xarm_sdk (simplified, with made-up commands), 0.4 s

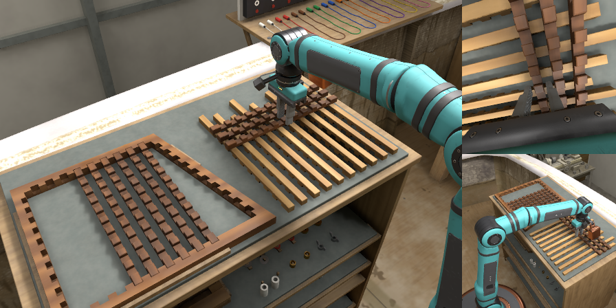R 723 123 52, 0 0 -100, 97 25 0, 28. Camera -143 564 788, 70 -22 -67, -32 -95 -2
arm.set_servo_cartesian([722.7, 123.2, 52.2, 179.9, 0.1, 104.2])
arm.set_gripper_position(220)

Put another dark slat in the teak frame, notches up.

arm.set_servo_cartesian([722.8, 123.4, 44.8, 179.9, 0.1, 104.2])
